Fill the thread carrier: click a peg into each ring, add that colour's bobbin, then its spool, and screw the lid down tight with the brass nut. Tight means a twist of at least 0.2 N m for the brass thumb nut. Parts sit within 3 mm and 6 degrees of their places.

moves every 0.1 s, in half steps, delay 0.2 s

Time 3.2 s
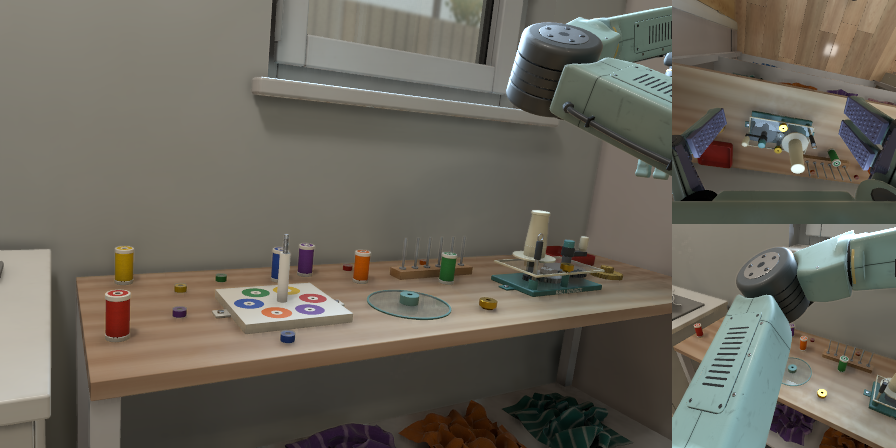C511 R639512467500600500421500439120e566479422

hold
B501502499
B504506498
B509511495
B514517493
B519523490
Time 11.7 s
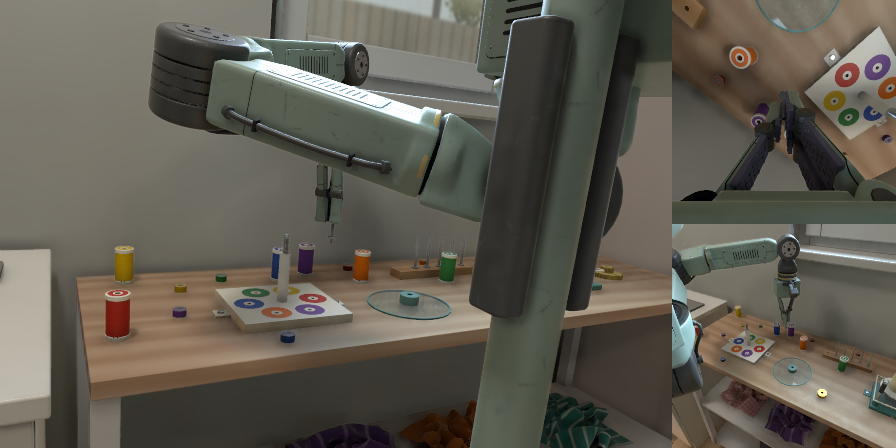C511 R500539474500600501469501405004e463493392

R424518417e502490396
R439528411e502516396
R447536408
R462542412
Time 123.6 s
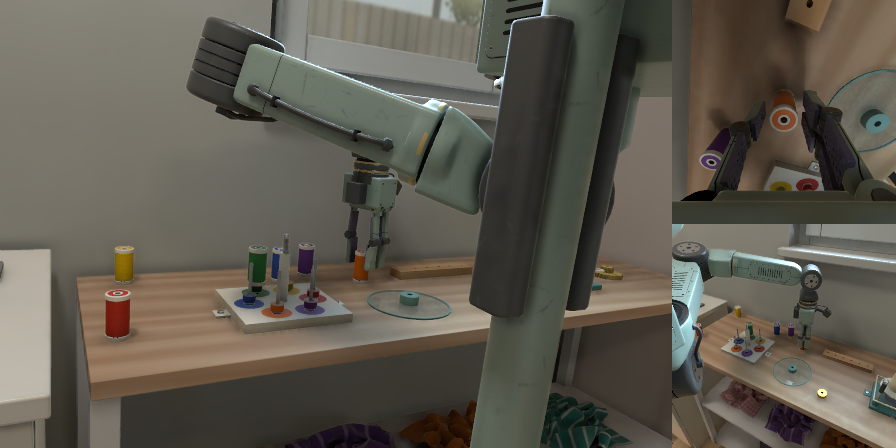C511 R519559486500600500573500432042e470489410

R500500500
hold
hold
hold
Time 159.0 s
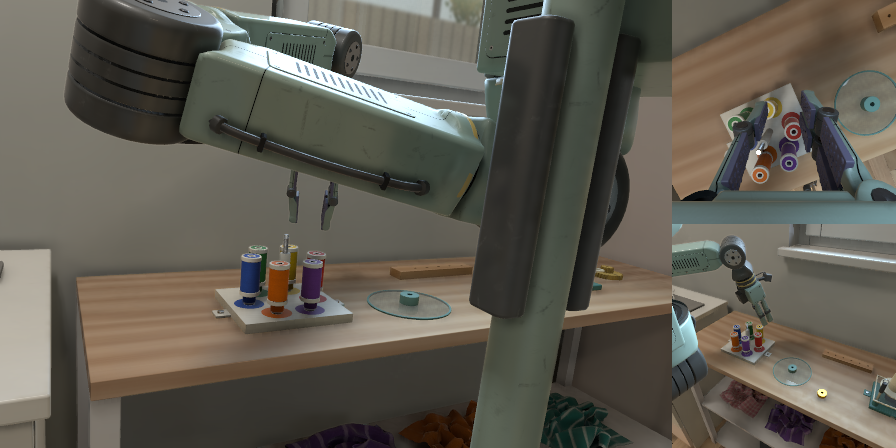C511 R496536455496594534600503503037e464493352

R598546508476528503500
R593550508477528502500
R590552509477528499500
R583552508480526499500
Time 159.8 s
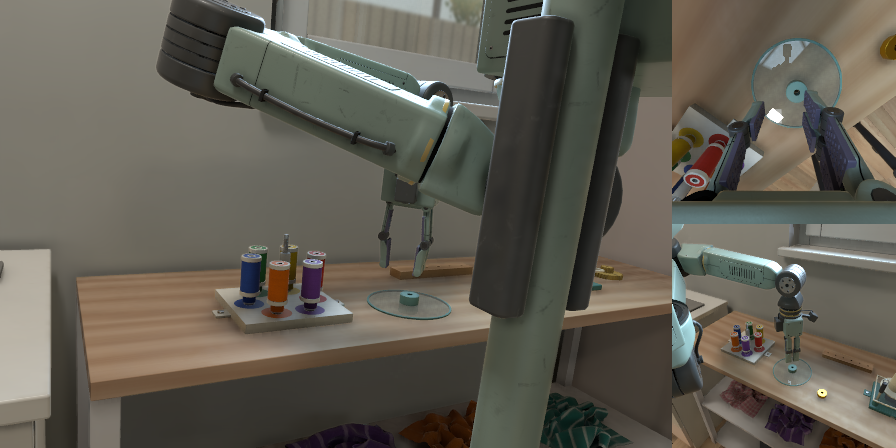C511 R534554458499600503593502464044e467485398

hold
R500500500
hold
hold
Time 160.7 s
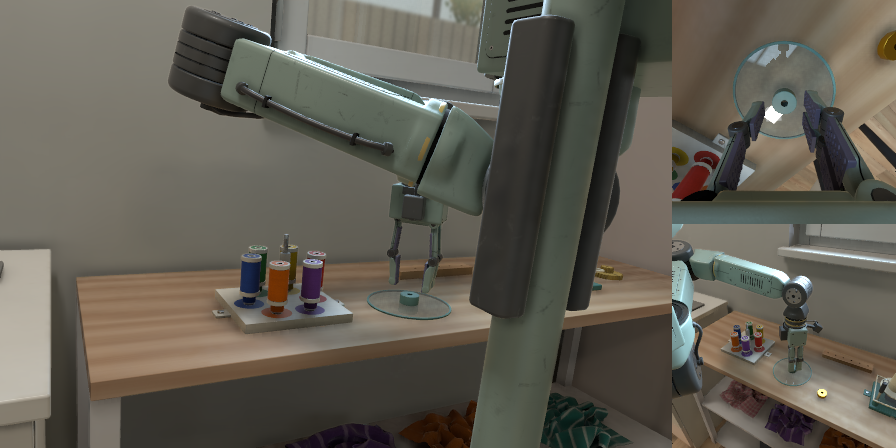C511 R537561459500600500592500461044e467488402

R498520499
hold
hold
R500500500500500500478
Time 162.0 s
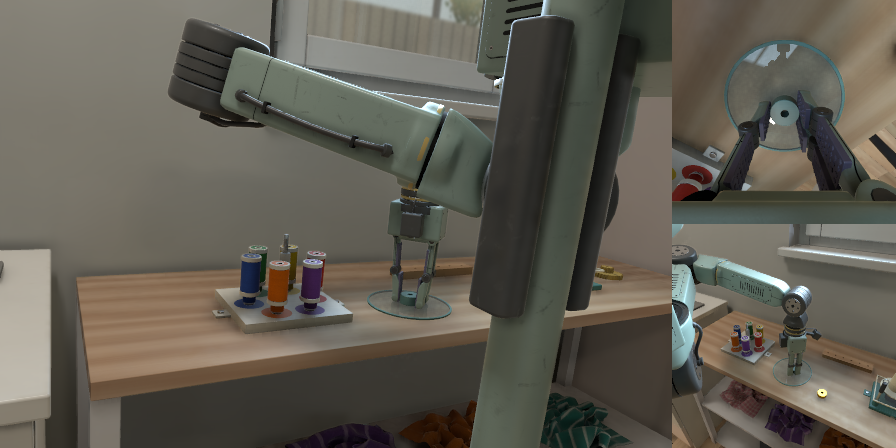C511 R537566459500600500592500461029e467490403

R487440497e500482479
R474420491
R452412482
R433418477
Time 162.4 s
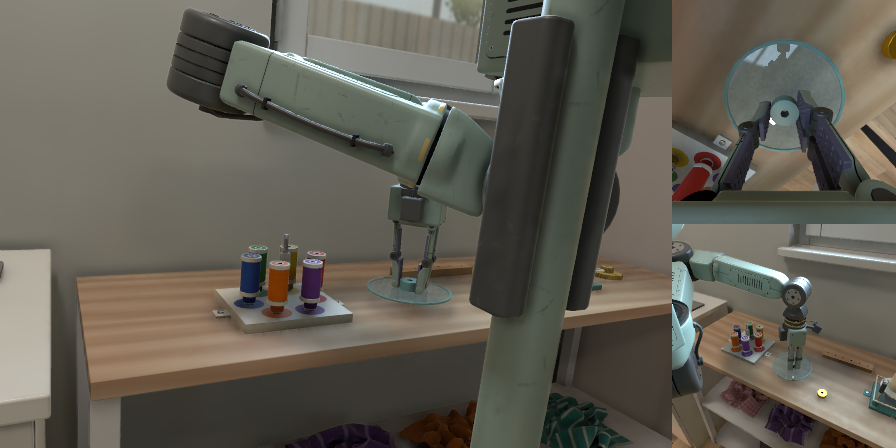C511 R535558458500600500592500461029e467488402

R420426474
R417434471
R410442467
R402454466
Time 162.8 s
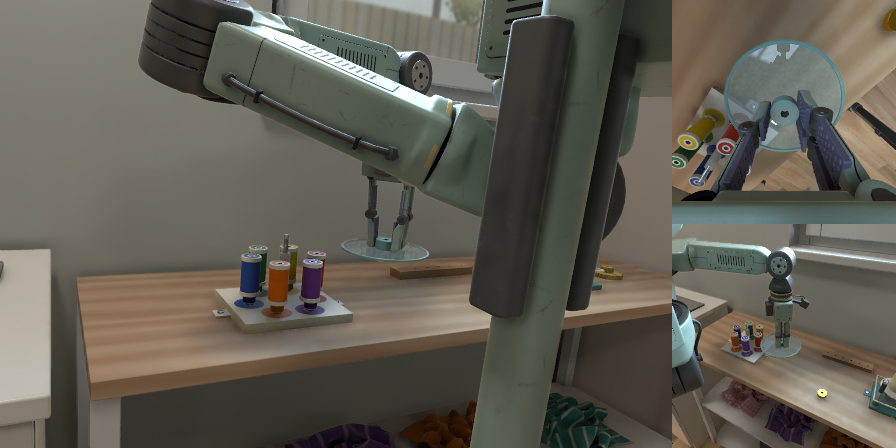C511 R522542454501600500592500461029e464484386

R400468467
R398480465
R399492464
R411502469
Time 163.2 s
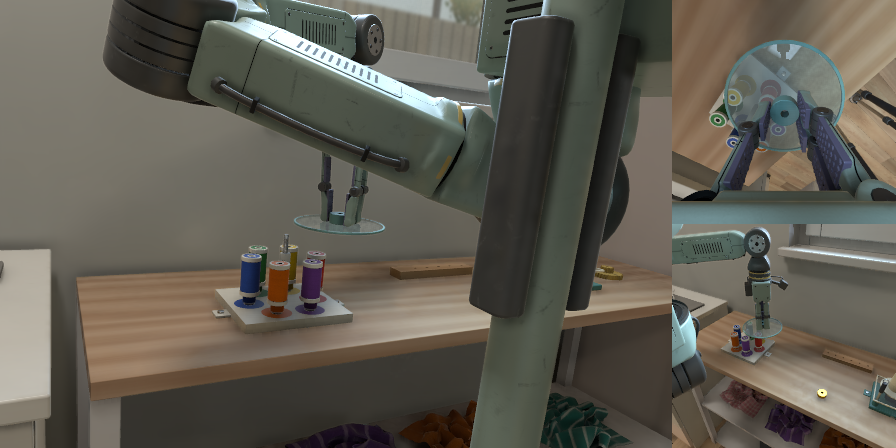C511 R502533447501600500592499461029e463486368

R439516479e505508460
R467524490e511484472
R489518498e509480487
R497506500
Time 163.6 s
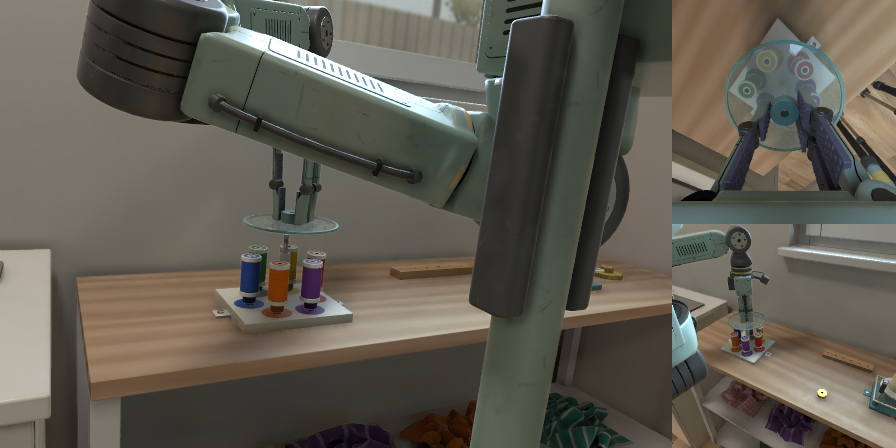C511 R487534441501600500592499461029e464490356

hold
R500500500
R500502500
R500510500
R500518500
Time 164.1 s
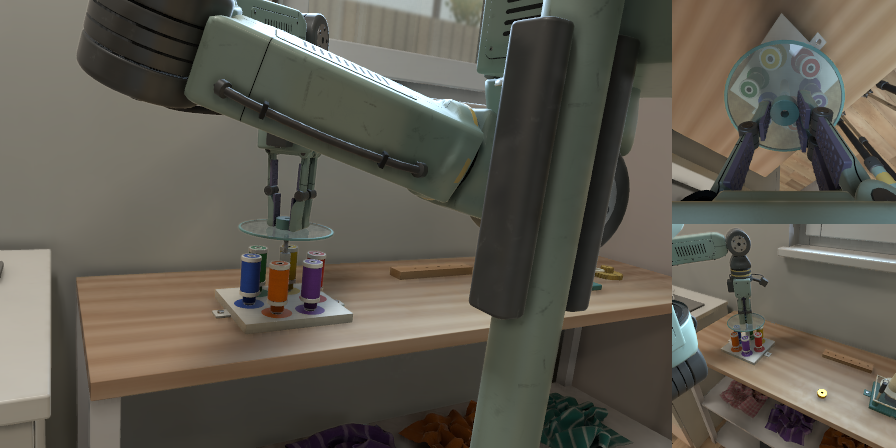C511 R486536441500600500592500461029e465487354

R502528501
R502534501
R500532500
R500526500
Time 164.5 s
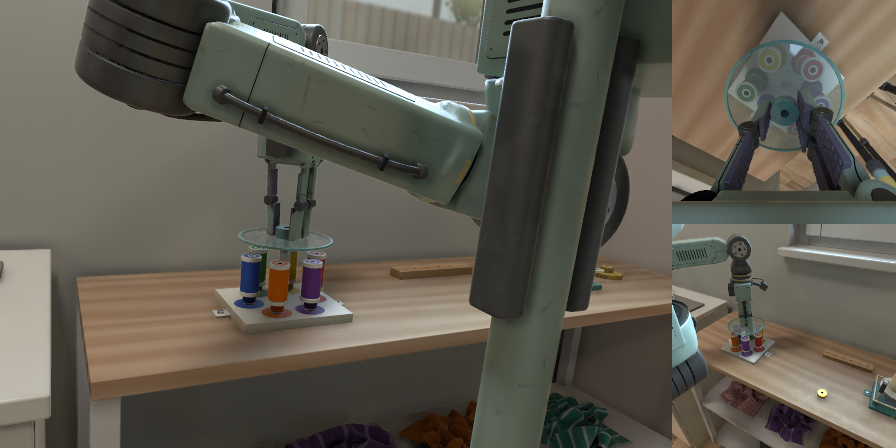C511 R486540441500600500592500461029e465489354

R500514500
hold
hold
R501502498500500500513
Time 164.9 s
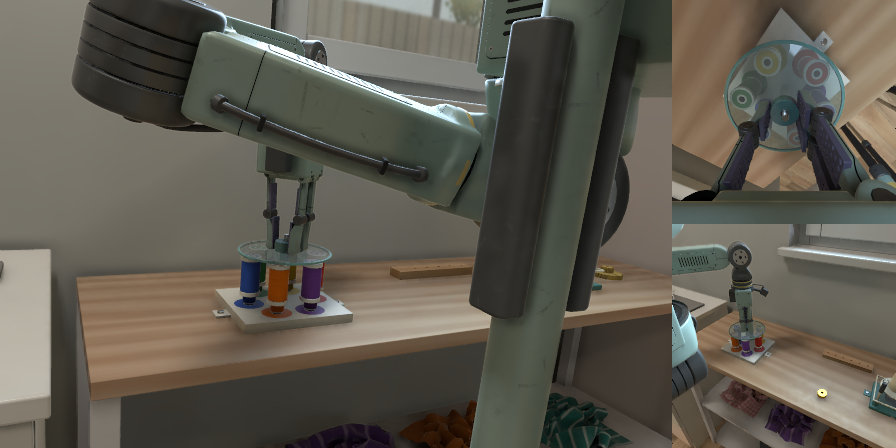C511 R486544441500600500592500461029e464491354

hold
hold
hold
hold
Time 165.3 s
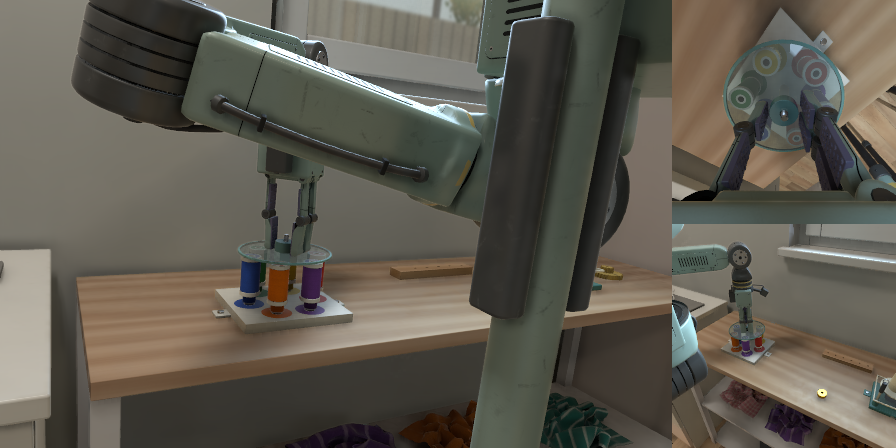C511 R486545441500600500592500461040e464491354

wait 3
R502478504
R511456512500496500500
R535448536500484500500
R561454558500472500500
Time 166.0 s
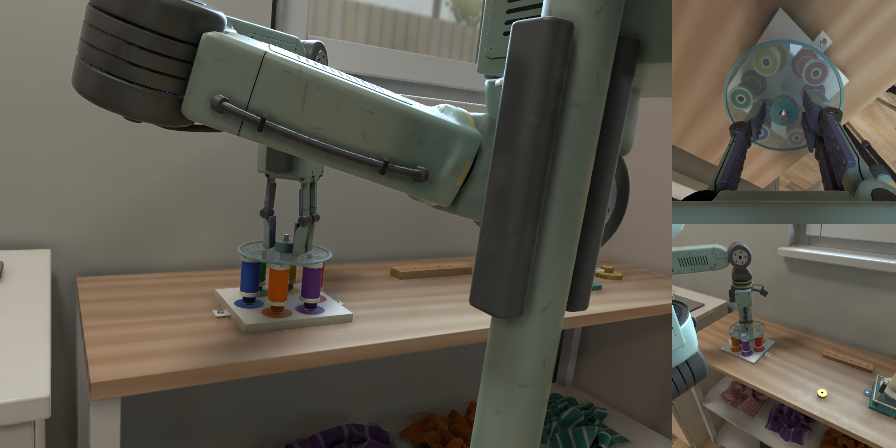C511 R486543441500600500592500461042e464491354

R582472565500464500500
R592488558500462500500e504470593
R603506546500460500500e502492593
R605518534500462500500e499512591
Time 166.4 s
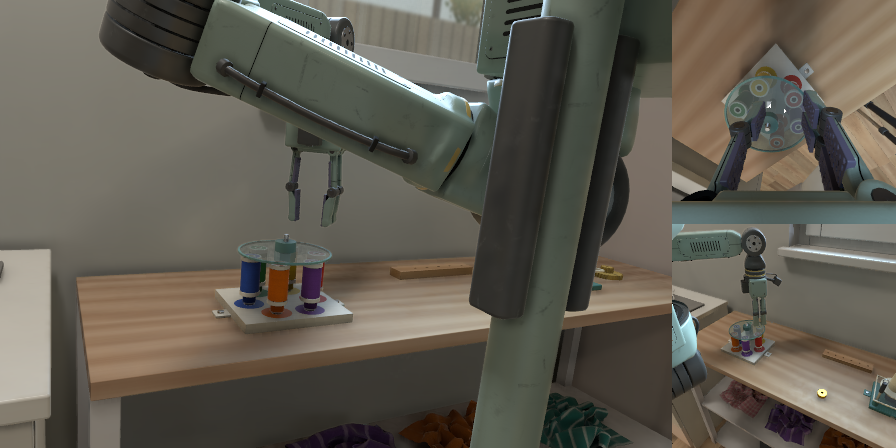C511 R497534451500600500597500477042e465481367

R610528523501462498500e501516585
R609534514501464498500e508510583
R606538509500464500500e511516586
R607540507500464500500e518510589
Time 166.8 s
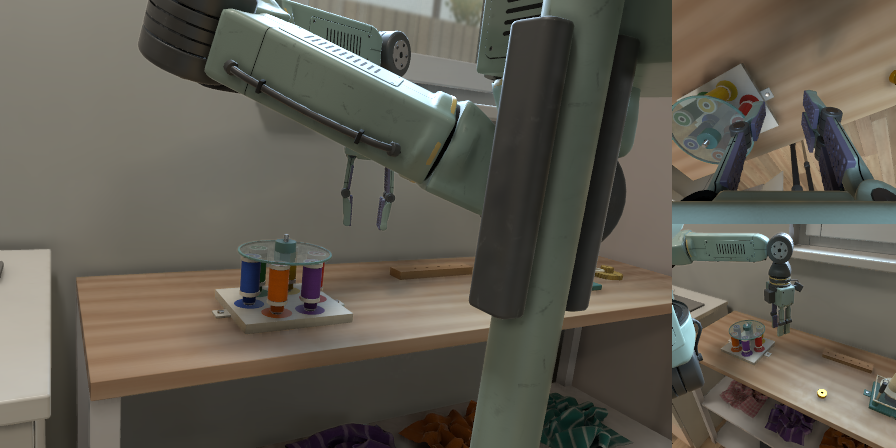C511 R519537459500600500600500504042e465481386

R608540506501464498500e530498588
R607540504501464498500e534504592
R607540504501464498500e540518600
R607540507500464500500e549516603
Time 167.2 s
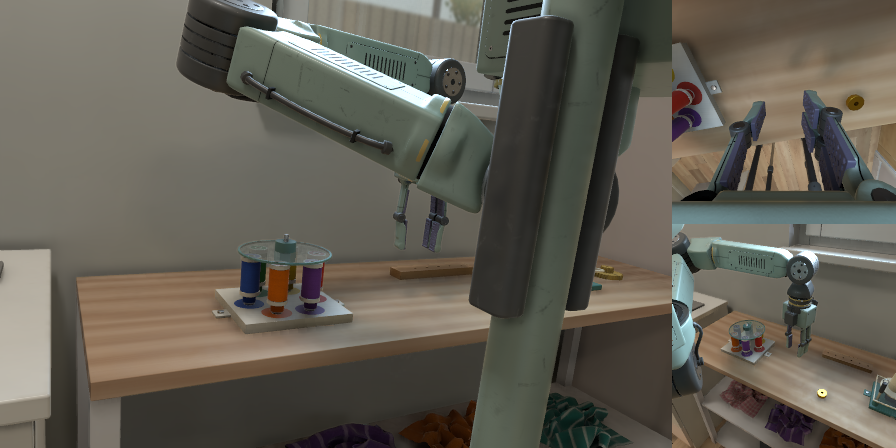C511 R540545460500600500596501528042e470482404

R600538506500466500500e560498590
R593536506501470498500
R563534504501478498500
R531532503501488498500
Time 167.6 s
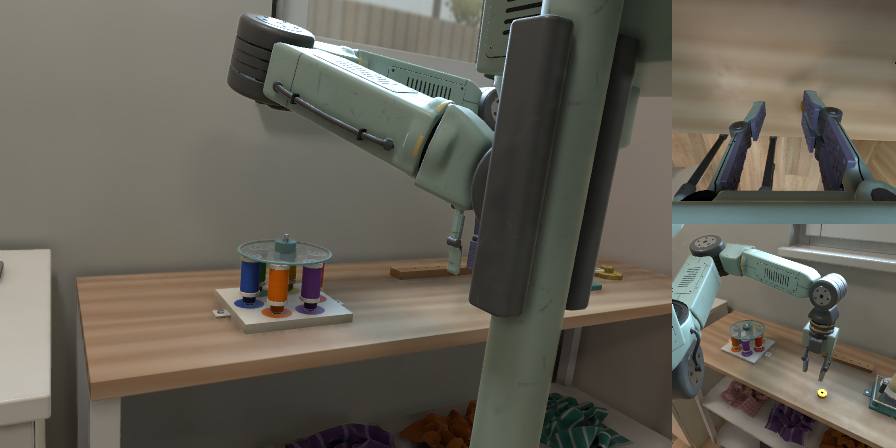C511 R562553461499600499586501551042e480484425

R510520501
hold
hold
hold
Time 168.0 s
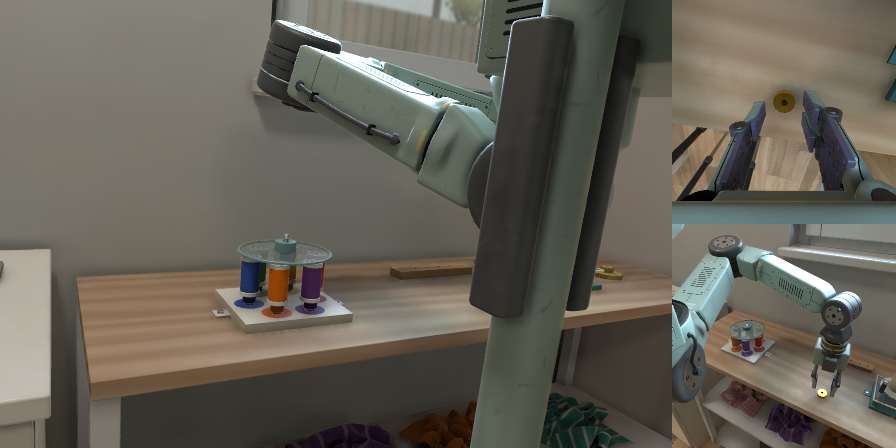C511 R571560462499600500580500560042e487484433

R497516500
R497530500
R497538500
R500530500
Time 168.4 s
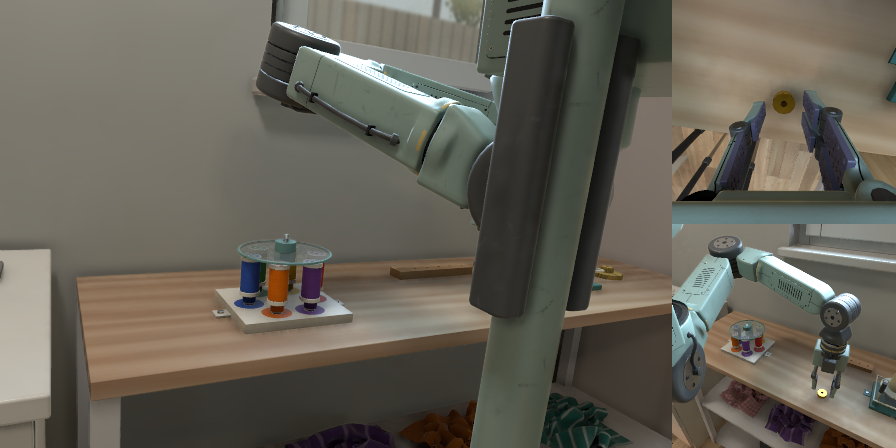C511 R571562462500600500580500560042e487484433

R501518498
hold
hold
R499500502500500500477
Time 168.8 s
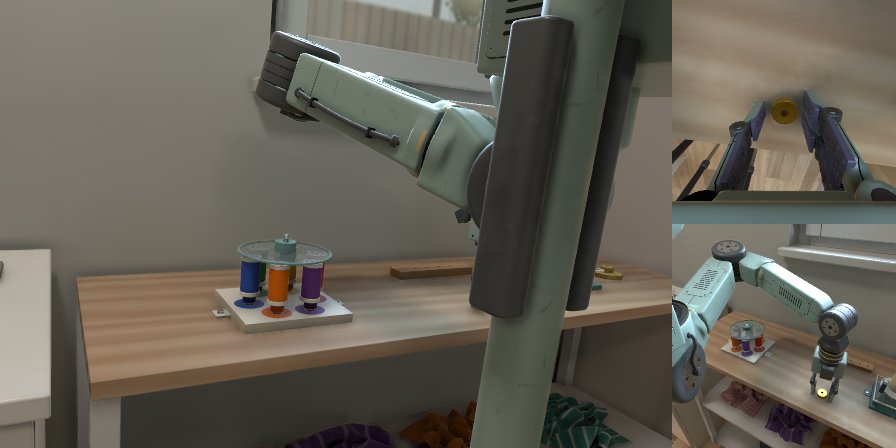C511 R571567462500600500580500560042e487487434

hold
R500500500
hold
hold
hold
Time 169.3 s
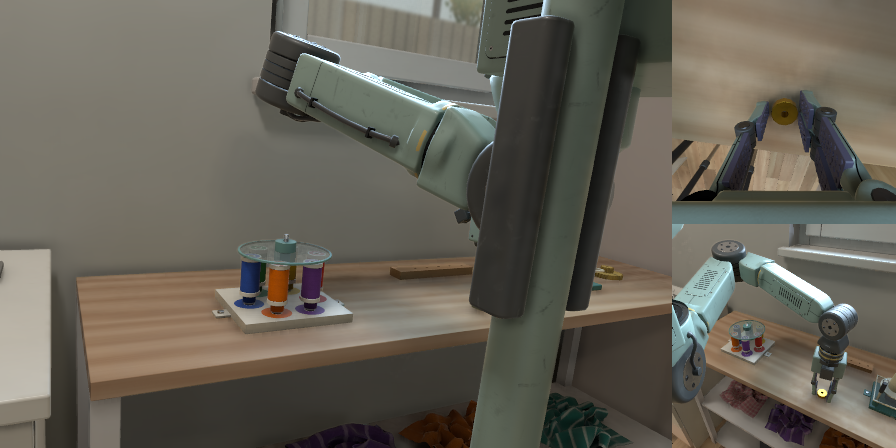C511 R570567462500600500580500560031e487487434

hold
hold
hold
hold
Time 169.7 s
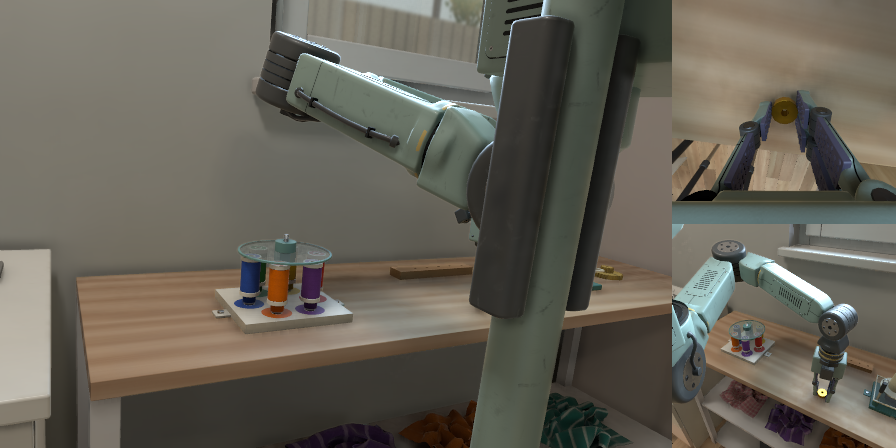C511 R571567462500600500580500560027e487487434

R500488500
R494476500500496500500
R467464493500482500500
R434458485500464500500
R410460476500452500500e433498409
R399462474500446500500e428522399
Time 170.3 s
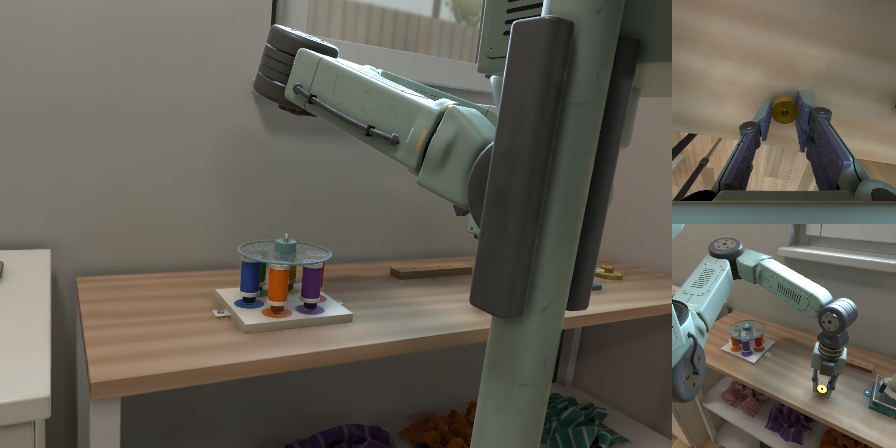C511 R568563462500600500577500563027e485485431

R397466475497446500500e438514394
R395464476497444500500e451494385
R396464474499444502500e464484382
R394464473499442502500e471484377
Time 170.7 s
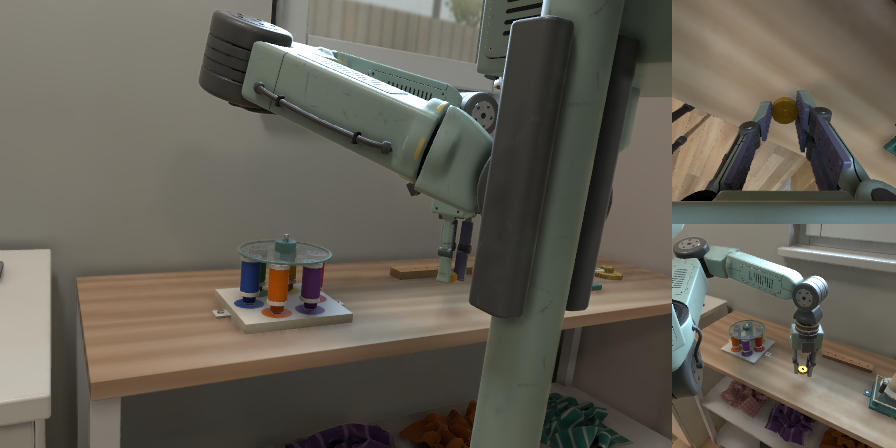C511 R548555457501600501550499587027e471486410

R396466474499444502500e483488388
R396466474499444502500
R397466475499446502500
R397464475500446500500
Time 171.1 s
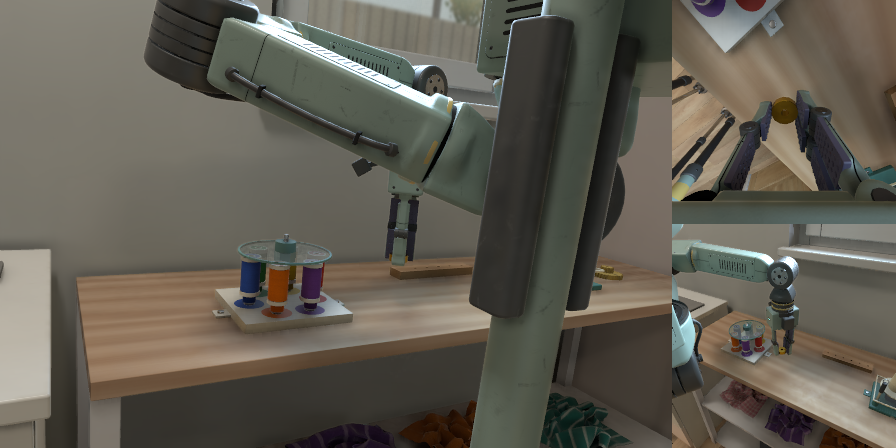C511 R527547451500600500512500599027e465483385

R395464476500444500500
R399466474499446502500e512490424
R403468478499448502500e514490438
R410470479499452502500e514490449
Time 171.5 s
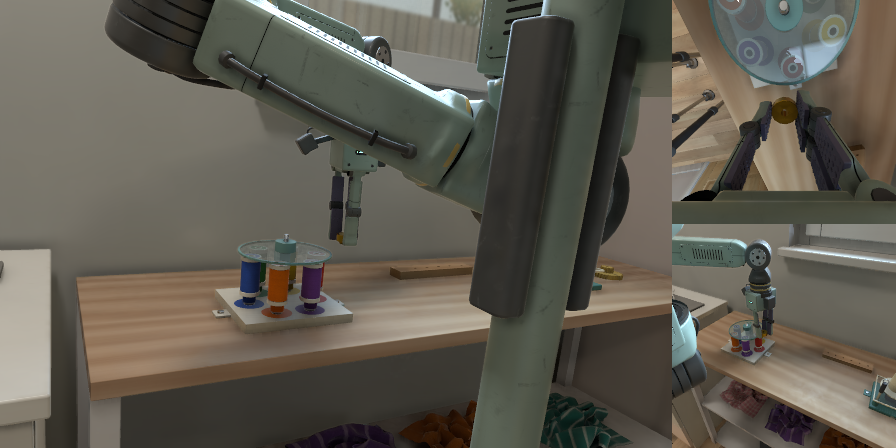C511 R506540446501600500473500596027e466481364

R438490484499466502500
R465508491500482503500
R487512500500492503500
R497506500500498500500
